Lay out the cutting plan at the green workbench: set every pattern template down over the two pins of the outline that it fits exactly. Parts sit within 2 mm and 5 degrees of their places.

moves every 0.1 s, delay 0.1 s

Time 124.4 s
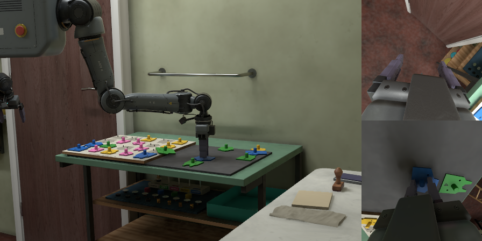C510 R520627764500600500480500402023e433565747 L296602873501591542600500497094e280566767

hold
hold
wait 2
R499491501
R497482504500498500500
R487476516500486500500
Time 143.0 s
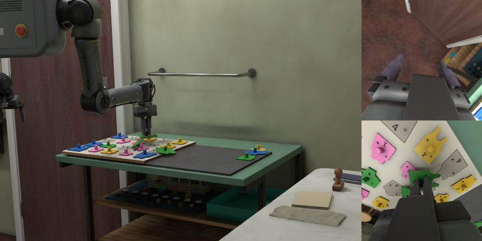C510 R457616838500600500589500545012e416566756 L296602873501591542600500497094e280566767

R470500557500459500500
R474504549501464500500
R479509539501471500500
R487512524501481500500
R495511511501491501500
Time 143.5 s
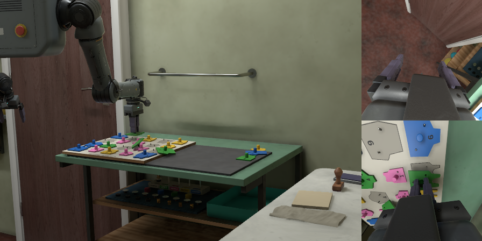C510 R442618864501600500542500591012e424559777 L296602873501590543600500497094e280566767

R499507503500497501500
hold
hold
R500500500
hold
R500501500500501500500
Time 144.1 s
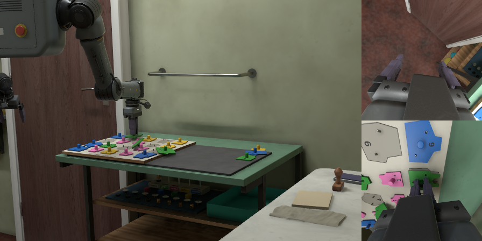C510 R441621865500600500538500593012e426557780 L296602873501591542600500497094e280566767

R499502500
R499504500
R500505500
R501505500
R500505500
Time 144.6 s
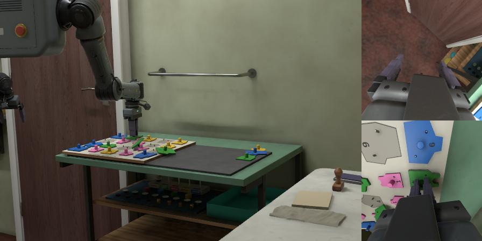C510 R441623865500600500539500592012e426557780 L296602873501591542600500497094e280566767

R500503500
hold
hold
R500500500500501500518
hold
R500500500
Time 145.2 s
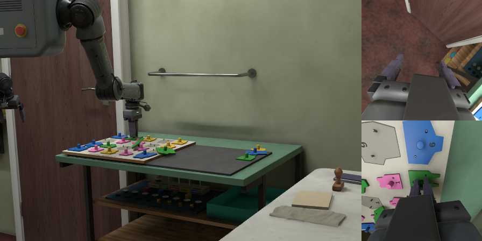C510 R441624865500600500539500592012e427557780 L296602873501591542600500497094e280566767

hold
hold
hold
R502496499
R504489496500501500500
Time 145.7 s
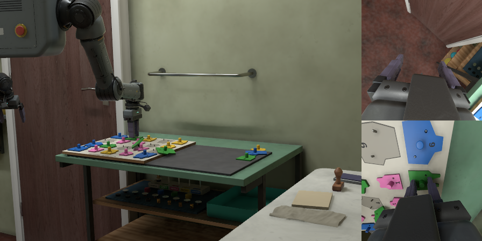C510 R441623865500600500539500592030e427557780 L296602873501591542600500497094e280566767

R512486486500506500500
R525488471500513500500
R535492458500518500500
R540497453500521500500
R542500452500522500500
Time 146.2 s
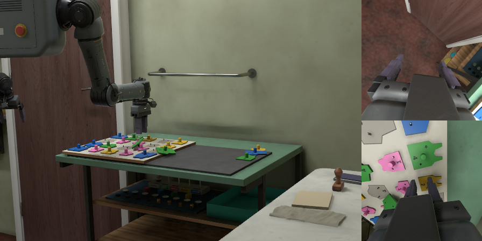C510 R454617851500600501558500581030e423561771 L296602873501591542600500497094e280566767

R543500452499521500500
R542500452499521500500
R542500453500522500500
R542500452500522499500
R543500452499521499500
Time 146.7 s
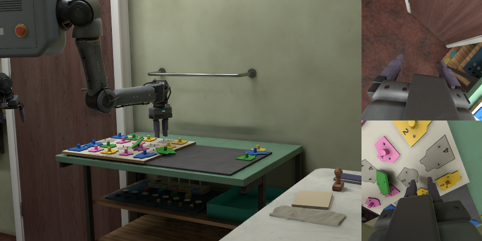C510 R478617826499600501586500551030e421565759 L296602873501591542600500497094e280566767

R543500452499521500500
R542500453500521500500
R542500453500521500500
R542500452499522500500
R543500452499522499500
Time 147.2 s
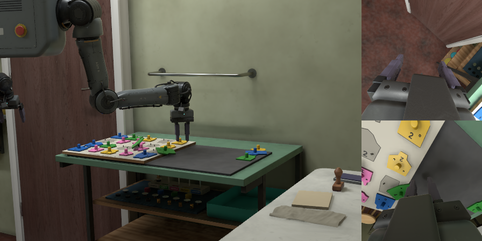C510 R501618799499600500599501513030e425566754 L296602873501591542600500497094e280566767

R543500453500521499500
R542500452500521500500
R542499452499521500500
R539499456499520499500
R534500462500517499500
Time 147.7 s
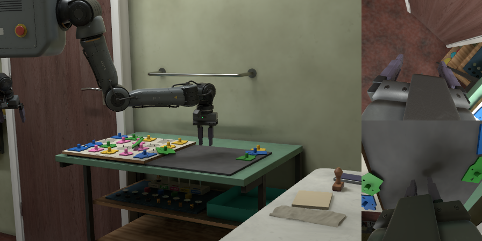C510 R525617774499600500596501472030e438563751 L296602873501591542600500497094e280566767

R525500471500513500500
R516500482500508500500
R508500491499504499500
R502500497
R500500499500500500500
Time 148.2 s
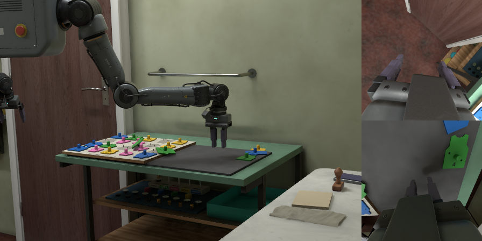C510 R536618763500600500590500456030e447560747 L296602873501591542600500497094e280566767

hold
hold
B502497500
B509489500
B519478500
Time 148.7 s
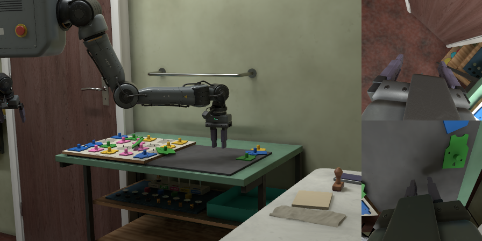C510 R536618763500600500590500456030e448560747 L296602873501591542600500497094e280566767

B527468499
B534461499
B537457500
B537457500
B534460500
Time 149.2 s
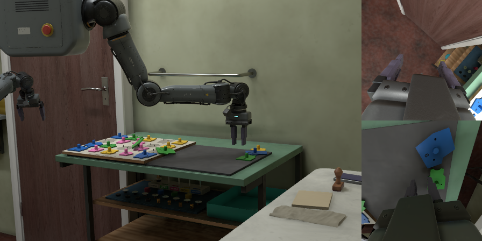C510 R559617775500600500590500456030e468560758 L320602886501590543600500497094e301566778

B529467499
B520476499
B511487500
hold
hold
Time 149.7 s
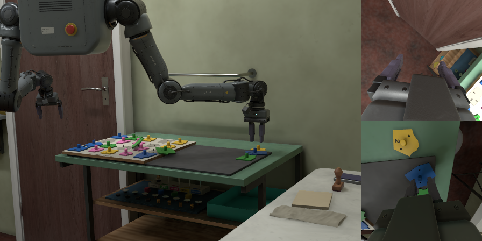C510 R576617783500600500590500456030e487560767 L337602894501591542600500497094e320566788

hold
hold
hold
hold
hold
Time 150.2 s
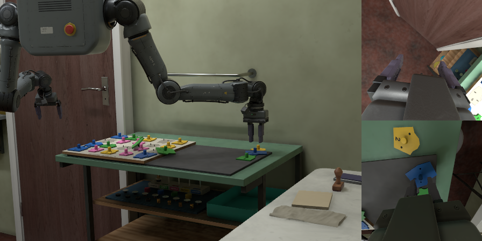C510 R575617782500600500590500456030e486560767 L336602894501591542600500497094e319566787

R498508501
R497516501
R497520500
R499519500500500500470
R501513500
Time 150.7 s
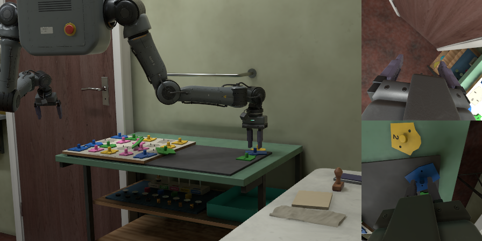C510 R574624782500600500590500456030e486560766 L336602894501591542600500497094e319566787

R501506500
R500502500
hold
hold
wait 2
R498492501
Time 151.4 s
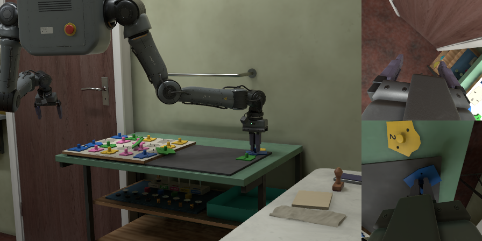C510 R574627782500600500590500456012e487560765 L336602894501591542600500497094e319566787

R495482504
R482475512500496500500
R467473521500492500500
R453483528500489500500
R445494532500488501500
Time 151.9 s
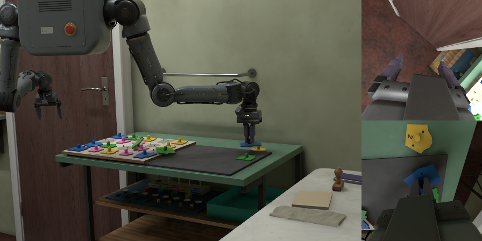C510 R567617787501600500592500461012e478563768 L336602893501591542600500497094e319566787

R442500533500488501500
R442501533500489501500
R442501533500488500500
R442500532500488500500
R441500531500488501500
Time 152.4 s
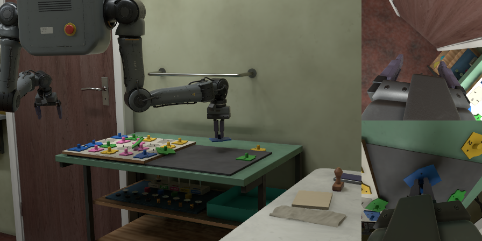C510 R536615804501600500598499482012e454567768 L336602894501591542600500497094e319566787

R441501531500488501500
R441501531500489501500
R441501530501489501500
R441501529501488501500
R440500529500488500500
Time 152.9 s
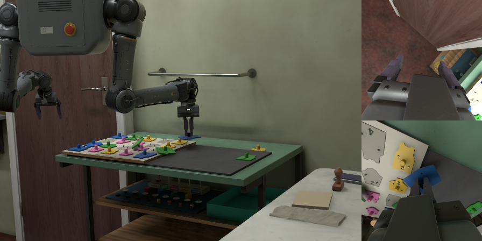C510 R503615820500600500600500504012e439566759 L336602894501591542600500497094e319566787

R440500529500488500500
R440501528500488501500
R440501528500488501500
R439501527500488501500
R439501526500488501500
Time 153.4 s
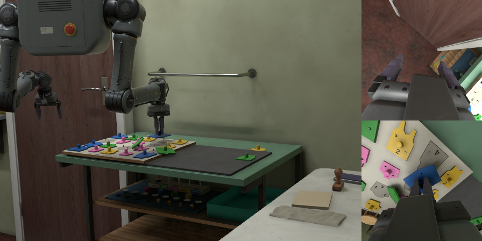C510 R470615835500600500596500526012e441566752 L336602894501591542600500497094e319566787

R439501525500489501500
R439501525500489500500
R439501525500488500500
R439501524500488501500
R440502523500489501500
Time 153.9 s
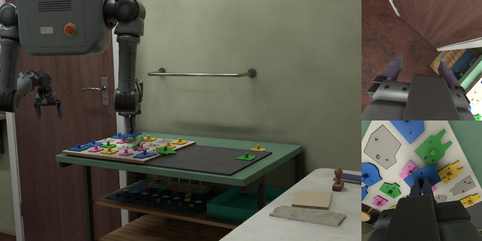C510 R436615848501600500588500547012e446567760 L336602894501591542600500497094e319566787

R447505520500490500500
R458509515500492500500
R475512509500495501500
R489512504500497501500
R496508501
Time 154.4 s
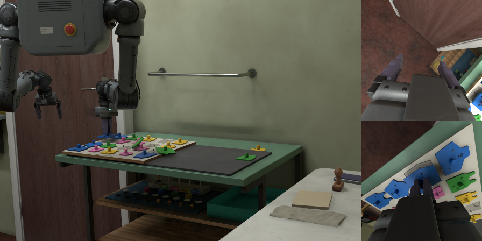C510 R411619857500600499580500561012e444566775 L336602894501590543600500497094e319566787

hold
hold
hold
R501501500
R502502501
R501504501
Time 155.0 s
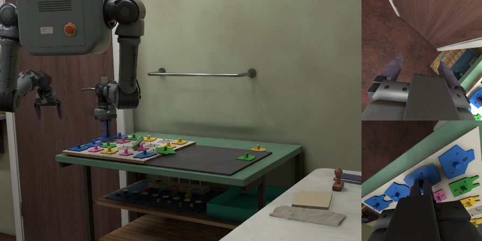C510 R410621857500600500579501561012e444566775 L336602894501591542600500497094e319566787

R501505500
R500505499
R500505500
hold
R500501500
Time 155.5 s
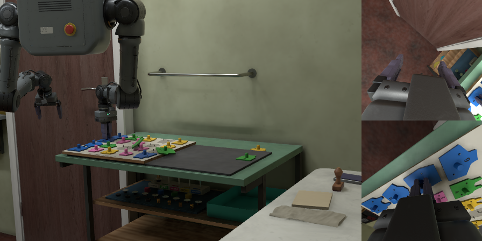C510 R410624857500600500579501561012e445566776 L336602893501591542600500497094e319566787

hold
hold
R500501500500500500518
hold
hold
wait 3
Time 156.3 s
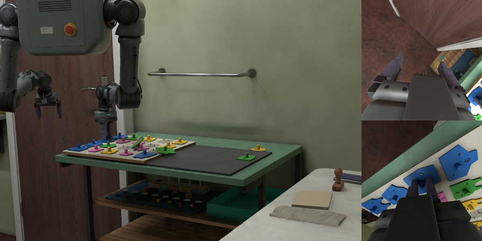C510 R410624857500600500579500561030e446566776 L336602894501591542600500497094e319566787

hold
hold
R502496499
R506489498500501500500
R518485494500505500500
R536486489500511500500
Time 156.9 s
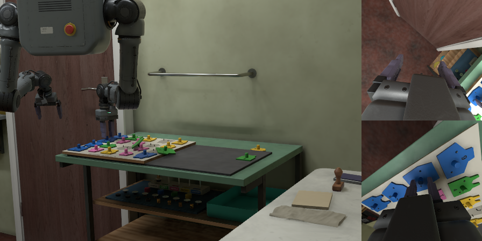C510 R412621857500600500580500560030e445566775 L336602894501591542600500497094e319566787

R551491484500515500500
R559496481500517499500
R561499481500518499500
R561500481500518500500e497500478
R560500481500518500500e494499483
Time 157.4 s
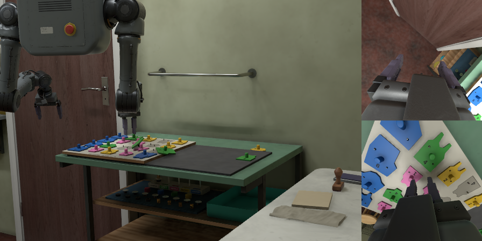C510 R442617848500600500594500534030e447567761 L336602893501591542600500497094e319566787

R560501481500518499500
R561500482500517499500
R561500481500517500500
R560500481500518500500
R560500482500518499500
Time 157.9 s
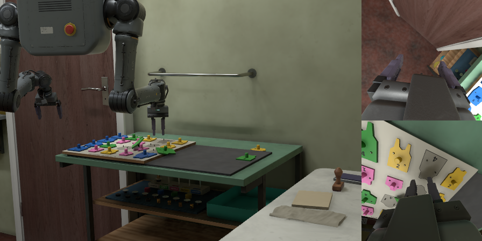C510 R475618838499600500600501501030e443567755 L336602894501591542600500497094e319566787

R561500482500518499500
R562500482500518500500
R561500482500518500500
R561500483500518499500
R562499482500518499500
